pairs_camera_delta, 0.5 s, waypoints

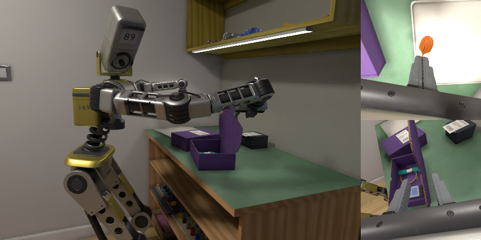R 250 -21 1037, -12 37 92, 99 3 12, 40. L 19 -27 1658, 3 97 23, -26 -22 94, 0. Base. Camera 400, 2 -99 -17

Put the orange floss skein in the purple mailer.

R: position x=+0 y=+0 z=+0 | L: position x=+37 y=+26 z=-176 rotation rx=-0.9 ry=+4.2 rz=-1.6 grip=+1 | base forward=+0 left=+0 turn_left=+0.0
